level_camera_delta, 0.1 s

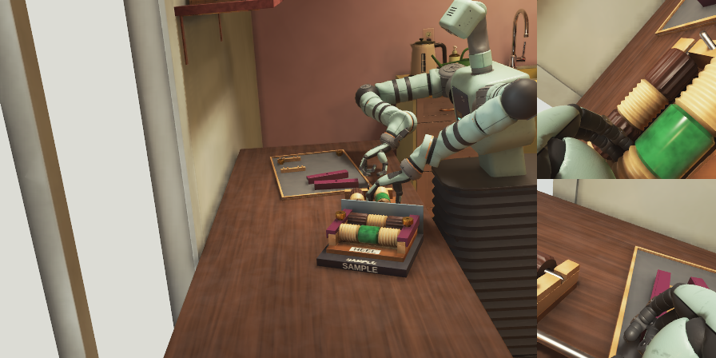R 287 581 1704, -7 88 -47, -99 0 15, 8, tips 15 25 91, 15 54 91, 6 36 62. L 273 587 1475, -17 98 2, 98 18 -11, 53, tips 13 -6 105, 18 -72 105, 3 -72 105. Base. Camera 625, -3 31 95, 100 8 0

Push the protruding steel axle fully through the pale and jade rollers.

R499513508493502502501t500500500i500501500m500500500 L500500500500500500496t500497500i500504500m500504500 B500500500
